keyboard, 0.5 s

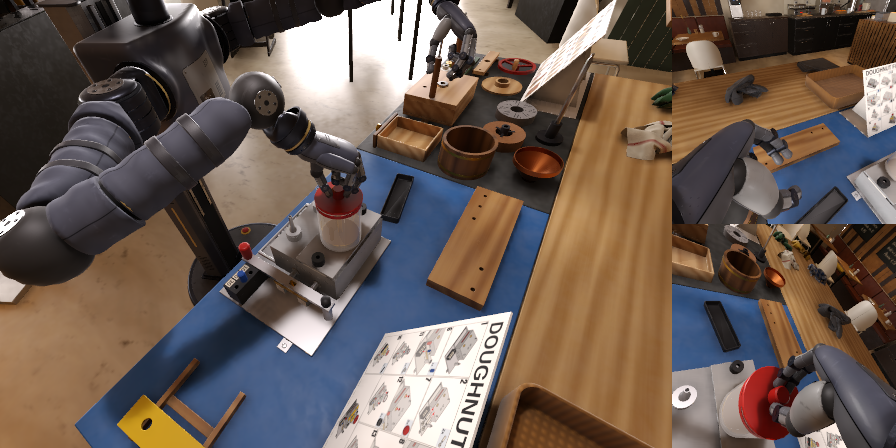R -17 398 439, 0 100 -2, 98 0 20, 16, tips 15 31 124, 24 62 125, 6 62 125, -10 42 56, -22 42 51. L 218 307 715, -37 82 -44, -77 0 64, 35, tips 15 -22 124, 23 -72 125, 6 -72 125, -10 -40 66, -22 -39 60. Base. Camera 625, -4 75 66, 100 5 0

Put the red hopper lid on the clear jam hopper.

R> d1 f4 x1 thumb -2 -19 6 index 2 11 3 middle 0 10 4
